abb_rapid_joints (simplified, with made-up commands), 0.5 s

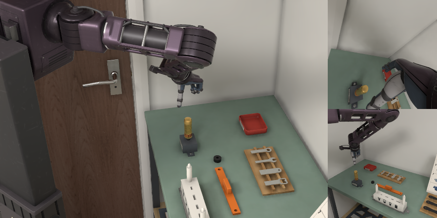R joints 91 71 -135 125 14 -44 90, 401 -255 1068, 0 0 -100, 100 9 0, 81, tips 13 -11 103, 20 89 104, 5 90 105, -9 34 59, -18 33 53. Torso joints 914. Base. Camera -755 -1163 2041, 62 54 -57, 64 -77 -4
MoveAbsJ [91.2,70.9,-135.0,125.2,14.2,-44.2,89.9], v10, fine, tool0;
g_MoveTo 80.6;
Set_thumb [12.6,-10.6,103.2];
Set_index [19.7,88.9,104.3];
Set_middle [5.2,89.6,105.3];
Set_ring [-8.5,33.6,59.1];
Set_little [-18.2,32.5,53.1];
Set_torso [913.5];
Set_base [0.0,0.0,0.0];

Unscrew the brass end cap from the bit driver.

MoveAbsJ [76.4,63.4,-121.0,125.8,17.3,-70.9,113.3], v150, fine, tool0;
g_MoveTo 51.7;
Set_thumb [12.7,9.1,104.5];
Set_index [19.6,68.1,105.6];
Set_middle [5.2,69.4,105.4];
Set_ring [-8.5,33.6,55.1];
Set_little [-18.2,32.5,50.1];
